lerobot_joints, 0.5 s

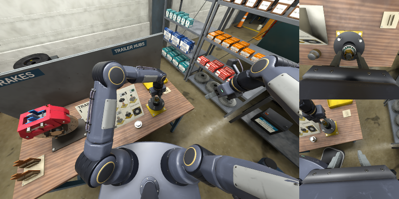R joints 24 -16 9 110 -3 64 140, 350 -317 384, 33 14 -93, 38 -93 0, 54. L joints -26 59 8 77 -28 59 -106, 500 -56 151, 0 0 -100, 43 -90 0, 46. Torso joints 556. Base. Head 0 55. Camera 45 -1 779, 57 0 -82, 0 -100 0
{"right_j1.pos": 24.5, "right_j2.pos": -16.1, "right_j3.pos": 9.3, "right_j4.pos": 110.4, "right_j5.pos": -3.5, "right_j6.pos": 63.8, "right_j7.pos": 140.3, "right_grip.pos": 49, "left_j1.pos": -25.9, "left_j2.pos": 58.5, "left_j3.pos": 7.5, "left_j4.pos": 76.6, "left_j5.pos": -27.9, "left_j6.pos": 59.1, "left_j7.pos": -106.4, "left_grip.pos": 42, "t1.pos": 555.8, "forward.pos": 0.0, "left.pos": 0.0, "turn_left.pos": 0.0, "pan.pos": 0.0, "tilt.pos": 54.9}

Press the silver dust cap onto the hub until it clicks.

{"right_j1.pos": 24.5, "right_j2.pos": -16.1, "right_j3.pos": 9.3, "right_j4.pos": 110.4, "right_j5.pos": -3.4, "right_j6.pos": 63.8, "right_j7.pos": 140.3, "right_grip.pos": 49, "left_j1.pos": -34.3, "left_j2.pos": 58.0, "left_j3.pos": -6.3, "left_j4.pos": 76.6, "left_j5.pos": -14.0, "left_j6.pos": 56.8, "left_j7.pos": -52.2, "left_grip.pos": 42, "t1.pos": 556.0, "forward.pos": 0.0, "left.pos": 0.0, "turn_left.pos": 0.0, "pan.pos": 0.0, "tilt.pos": 54.8}
